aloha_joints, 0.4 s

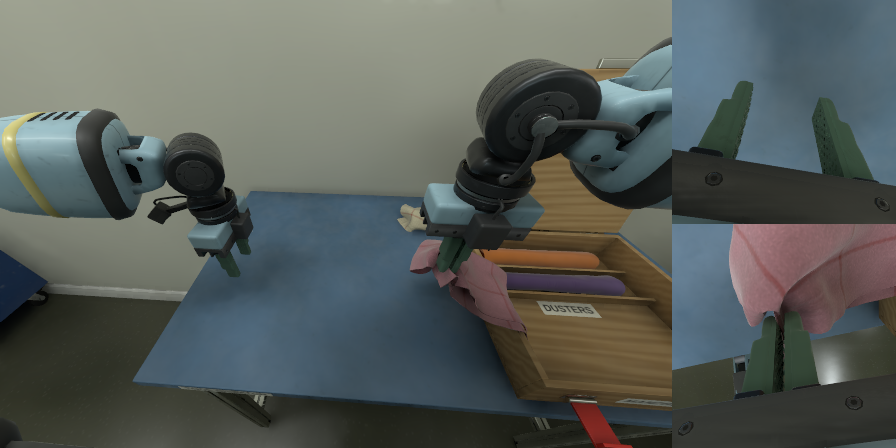R joints 140 38 -93 114 -70 92 76, 429 -141 185, -1 -1 -100, 0 -100 1, 4. L joints 142 47 -113 111 103 -79 -30, 477 226 95, 0 0 -100, 100 0 0, 46. Torso joints 381. Base. Head 5 42. Camera 207 7 450, 74 6 -67, 9 -100 0
[2.473, 0.815, -1.979, 1.945, 1.791, -1.371, -0.515, 0.42, 2.449, 0.656, -1.630, 1.994, -1.226, 1.613, 1.333, 0.03, 0.381, 0.000, 0.000, 0.000, 0.086, 0.732]

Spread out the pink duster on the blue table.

[2.473, 0.815, -1.979, 1.944, 1.791, -1.370, -0.516, 0.42, 2.381, 0.511, -1.654, 1.933, -1.292, 1.545, 1.403, 0.00, 0.381, 0.000, 0.000, 0.000, 0.084, 0.732]
